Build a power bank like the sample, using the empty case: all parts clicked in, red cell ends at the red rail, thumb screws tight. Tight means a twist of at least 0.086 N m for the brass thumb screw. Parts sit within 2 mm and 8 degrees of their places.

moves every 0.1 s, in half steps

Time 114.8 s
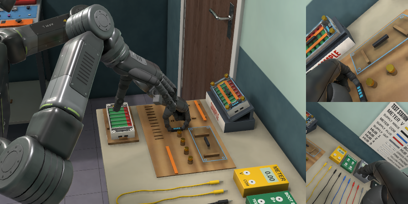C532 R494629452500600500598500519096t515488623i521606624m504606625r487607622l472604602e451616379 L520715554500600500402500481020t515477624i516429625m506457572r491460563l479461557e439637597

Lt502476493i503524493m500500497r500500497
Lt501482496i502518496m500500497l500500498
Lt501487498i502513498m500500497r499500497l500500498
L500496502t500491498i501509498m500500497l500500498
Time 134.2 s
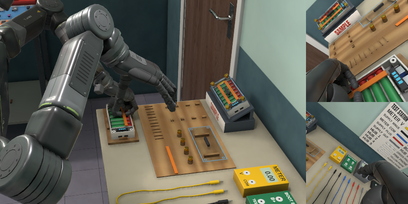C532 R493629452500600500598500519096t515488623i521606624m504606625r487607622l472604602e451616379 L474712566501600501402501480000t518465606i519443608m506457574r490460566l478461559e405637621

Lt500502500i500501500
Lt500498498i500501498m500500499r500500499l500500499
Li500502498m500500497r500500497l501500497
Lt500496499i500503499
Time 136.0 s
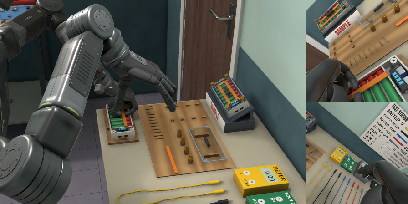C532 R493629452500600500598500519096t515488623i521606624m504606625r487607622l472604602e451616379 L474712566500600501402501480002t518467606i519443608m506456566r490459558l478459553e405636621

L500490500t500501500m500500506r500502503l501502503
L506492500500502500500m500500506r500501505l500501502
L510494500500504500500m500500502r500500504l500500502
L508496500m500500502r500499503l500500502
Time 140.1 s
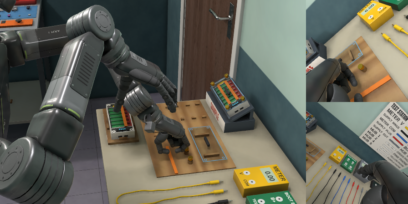C532 R494629452500600500598500519096t515488623i521606624m504606625r487607622l472604602e451616379 L514713514500600500402500482006t517468606i518437608m506457574r490460566l478461560e452637575

hold
hold
hold
hold
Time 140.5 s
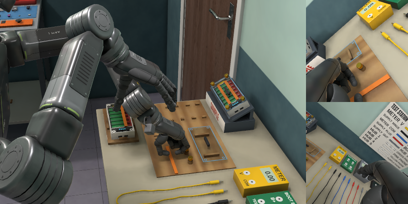C532 R493629452500600500598500519096t515488623i521606624m504606625r487607622l472604602e451616379 L514714514500600500402500482006t517468606i518437608m506457574r490460566l478461560e453638575

hold
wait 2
L498496504
hold
hold
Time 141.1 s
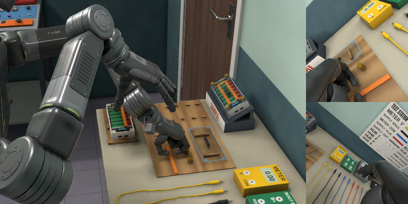C532 R494629452500600500598500519096t515488623i521606624m504606625r487607622l472604602e451616379 L514714514500600500402500482006t517468606i518437608m506457574r490460566l478461560e452638575

L498498500
hold
L498504500t500503500i500498500
L498514502
L498522502500498500500i500498500
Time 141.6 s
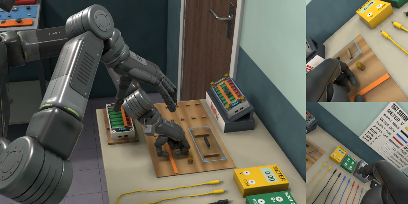C532 R494629452500600500598500519096t515488623i521606624m504606625r487607622l472604602e451616379 L514716514500600500402500482010t517471606i518436608m506457574r490460566l478461560e453639575

L498522502
L498516500
L500510502
hold
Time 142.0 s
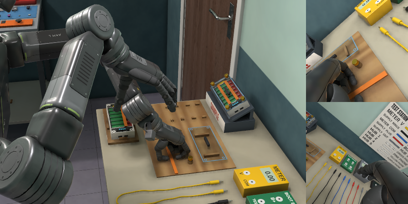C532 R494629452500600500598500519096t515488623i521606624m504606625r487607622l472604602e451616379 L514719514500600500402500481010t518471606i518435608m506457574r490460566l478461560e453642574

L498502502
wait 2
Lt500495500i500505500
hold
Li500505500
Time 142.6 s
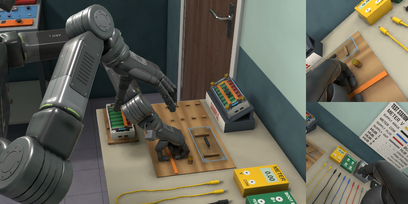C532 R494629452500600500598500519096t515488623i521606624m504606625r487607622l472604602e451616379 L514719514500600500402500481005t518468606i518439607m506457574r490460566l478461560e453642574

Li501505500
Lt500499500
Lt500498500i500504500
Lt500497500i500504501
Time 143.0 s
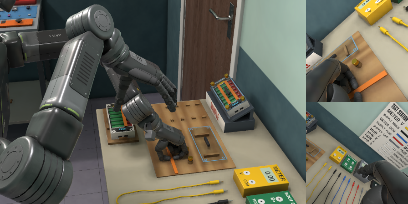C532 R494629452500600500598500519096t515488623i521606624m504606625r487607622l472604602e451616379 L514719514500600500402500481000t518466606i519443607m506457574r490460566l478461560e453642574

Lt500499500i500500501
Lt500499499i500501499m500500499
L498496502t501498498i501503498m500500497r500500498l501500497
L498480502r500500497
L494458506t500496498i500504498m500500497
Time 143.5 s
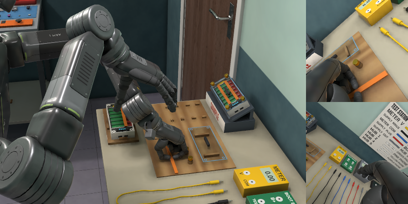C532 R494629452500600500598500519096t515488623i521606624m504606625r487607622l472604602e451616379 L514718514500600500402500481000t518465606i519444607m506457571r490460563l479461557e453641574

L478436522i500504498m500500497r500500497l500500498e486456530
L459430541t500495498m500500497r500500497l500500498e471448554
L437446565i501504498m500500497l501499498e457456575
L423472579m500500497r500500497l501499498e447474585
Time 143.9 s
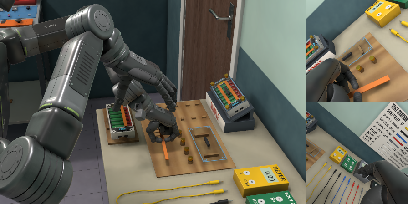C532 R493629452500600500598500519096t515488623i521606624m504606625r487607622l472604602e451616379 L506707523501600500402501481000t518465606i519445607m507457568r491460560l479460554e448633584

L415490587m500500497l500499498e437488593
L417496587e431492589
L415498589m500499497r499499498l500499498e421494589
L415498587e413496585
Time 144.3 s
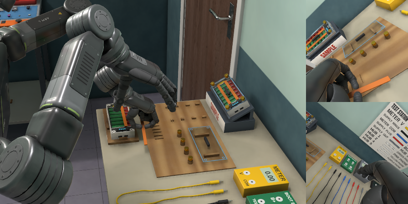C532 R494629452500600500598500519096t515488623i521606624m504606625r487607622l472604602e451616379 L492706538501600500402501481000t518465606i519444608m507456565r490460558l479459552e435631601

L415500587500500502500e405500581
L415500587m500499499r500499499l500499499e397504575
L417500587e387512568
L419504583e381516560
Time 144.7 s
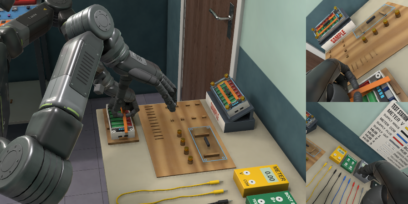C532 R493629452500600500598500519096t515488623i521606624m504606625r487607622l472604602e451616379 L476706555500600500402500481000t518465606i519444608m507455563r490459556l478458551e415632616

L437512563r500498499e405516543
L459518539
L482516518
L494506506
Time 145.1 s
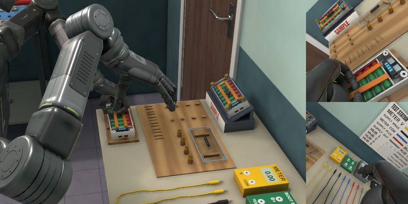C532 R493629452500600500598500519096t515488623i521606624m504606625r487607622l472604602e451616379 L467709564500600500402500481000t518465606i519444608m507455563r490457556l478458551e401635623

hold
hold
hold
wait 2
L500498498
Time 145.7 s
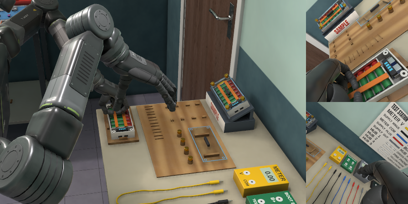C532 R493629452500600500598500519096t515488623i521606624m504606625r487607622l472604602e452616379 L467709564500600500402500481000t518465606i519444608m507455563r490457556l478458551e400635623

hold
hold
hold
L500504502494494510500
L500508502488490518500
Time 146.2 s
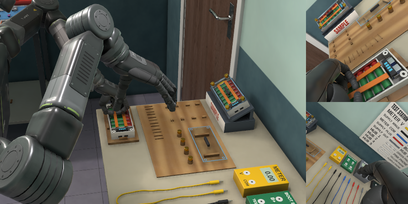C532 R493629452500600500598500519096t515488623i521606624m504606625r487607622l472604602e452616379 L467710564498600499402498480000t518465606i519444608m507455563r490457556l478458551e401635622

L502508502490492516500
L500506500
hold
L498502500
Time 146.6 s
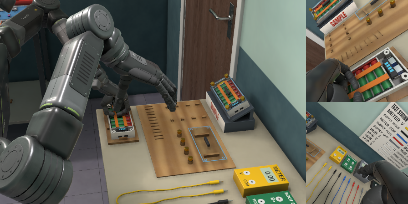C532 R493629452500600500598500519096t515488623i521606624m504606625r487607622l472604602e452616379 L467711564491599494403490477000t517465606i519444608m507455563r490457556l478458551e402635622

hold
hold
L498500500
L498498500
L496498500500498500500
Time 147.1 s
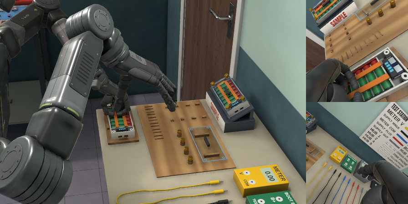C532 R493629452500600500598500519096t515488623i521606624m504606625r487607622l472604602e452616379 L467711564491599494403490477000t517465606i519444608m507455563r490457556l478458551e402635622

hold
L496500498500498500500
L498502498
hold
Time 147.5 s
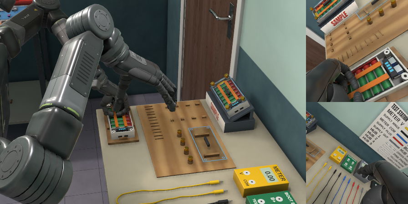C532 R493629452500600500598500519096t515488623i521606624m504606625r487607622l472604602e452616379 L466711564491599494404490476000t517465606i519445608m507455563r490457556l478458551e402635622

hold
Lt500498499i500502499
L498500500t500499500i500499500
L498498500t500501500
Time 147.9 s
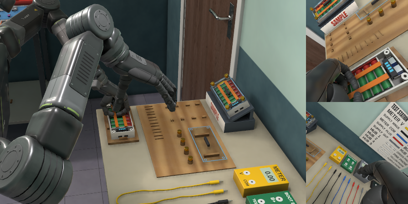C532 R493629452500600500598500519096t515488623i521606624m504606625r487607622l472604602e452616379 L466711564491599494403490476001t517465607i519444607m507455563r490457556l478458551e402635622

Lt500502500i500498500
L498494500t500503500i500497500
L498492500500500498500t500504500i499496500
L490492498506506490500t500502500i499495500m500501502r500501501l500501501
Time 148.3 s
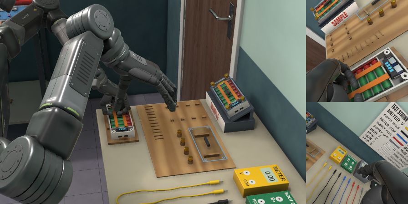C532 R493629452500600500598500519096t515488623i521606624m504606625r487607622l472604602e452616379 L466710564492600494403491476006t517469606i518440607m507455563r490457556l478458551e402635622

L482494496512512482500m500501505r500501502
L484496496510512484500t500499500m500500506r500502506l500501504
L492498498m500500506r500501504l501503505
Lm500500506l501502505
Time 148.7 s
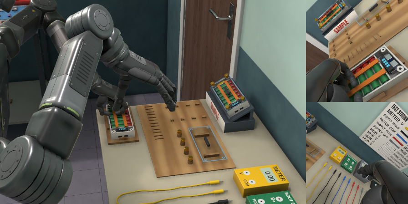C532 R493629452500600500598500519096t515488623i521606624m504606625r487607622l472604602e452616379 L464710564500600500402500482007t517468606i518438607m507456569r490459561l478460555e399636623

Lm500501505r500500502l500501504
hold
L494498498r500500502l500500502
L488498498r500500502
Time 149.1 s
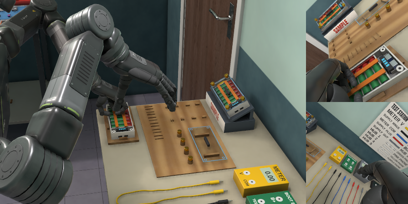C532 R493629452500600500598500519096t515488623i521606624m504606625r487607622l472604602e452616379 L464710564500600500402500482006t517468606i518438607m507457574r490459563l478461559e399637623

L486502498r500500502
L492506498r500500502
L496510498
L500508500r500501501
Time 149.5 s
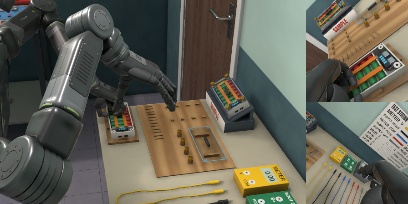C532 R493629452500600500598500519096t515488623i521606624m504606625r487607622l472604602e452616379 L463711564500600500402500482006t517468606i518438607m507457574r490459565l478461559e398637623

L498506500i500500501
hold
L498500500
L498492500e500488500
L498480500
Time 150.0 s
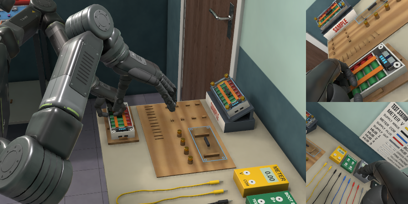C532 R493629452500600500598500519096t515488623i521606624m504606625r487607622l472604602e452616379 L463711564500600500402500482006t517468606i518438608m507457574r490460566l478461559e398637623

L500470500
L498474500
hold
hold
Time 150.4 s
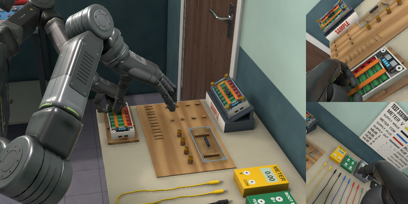C532 R493629452500600500598500519096t515488623i521606624m504606625r487607622l472604602e451616379 L463707564500600500402500482006t517468606i518438608m507457574r490460566l478461559e397635624

L500498500
hold
L500494498
L500480498
L498468500
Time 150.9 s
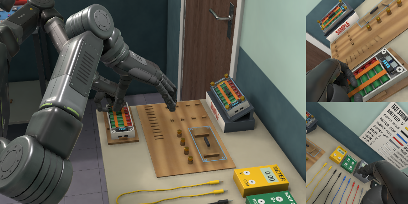C532 R493629452500600500598500519096t515488623i521606624m504606625r487607622l472604602e451616379 L463705564500600500402500482006t517468606i518438608m507457574r490460566l478461559e397634624

L498472500
L498486500
hold
hold
hold
